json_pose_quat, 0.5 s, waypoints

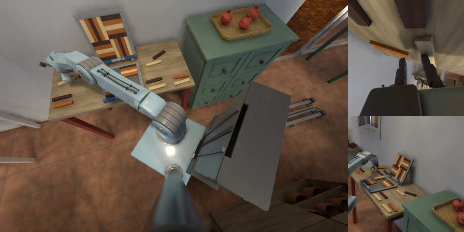R 899 -12 41, 61 2 -79, -58 69 -43, 30. Camera -33 135 685, 17 -32 -93, -88 -48 0
{"arm": {"position": [0.899, -0.012, 0.041], "rotation": [0.302, -0.376, 0.868, -0.118], "gripper": 0.030}}

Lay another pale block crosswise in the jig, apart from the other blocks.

{"arm": {"position": [0.852, -0.007, 0.033], "rotation": [0.177, -0.391, 0.900, -0.071]}}
